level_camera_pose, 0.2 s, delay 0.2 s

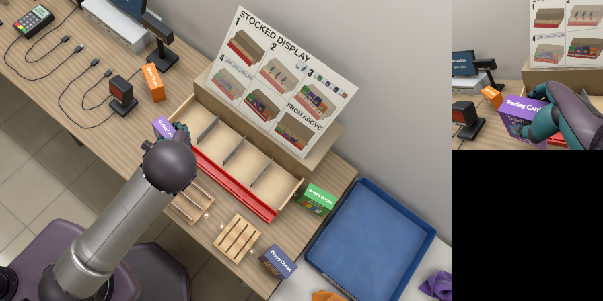R -119 1108 472, -44 70 56, 72 -10 68, 41, tips 16 18 124, 21 74 125, 4 73 125, -13 71 121, -28 71 109. Base. Camera 1322, 6 94 35, 100 -7 0
R470777368456570556572490568041t500500500i500500500m500500500r500500500l500500500 B500500500

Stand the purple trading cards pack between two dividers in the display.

R498770366451570552565490575026t501517497i500491498m500496499r500498499l500499500
